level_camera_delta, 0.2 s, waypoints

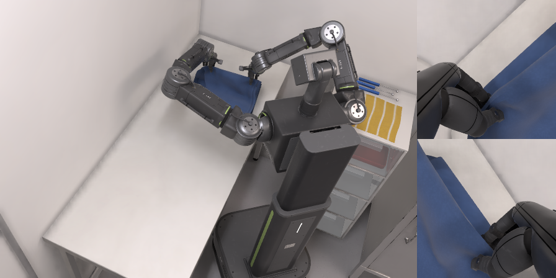R 304 1297 1424, -1 100 -7, 2 7 100, 4, tips 12 24 104, 18 41 105, 3 39 105, -11 37 102, -23 70 92. L 124 1298 1488, 0 100 -2, -36 -2 -93, 0, tips 19 -31 103, 17 -46 106, 3 -40 106, -11 -38 102, -23 -40 92. Base. Camera 2268, 7 77 63, 100 -9 0

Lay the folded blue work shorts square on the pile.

R507522519500505500496t507545472i495473483m502487492r502495497 L506521519499501500500t501460472i498528484m502514491r500499501l500500500 B500500500
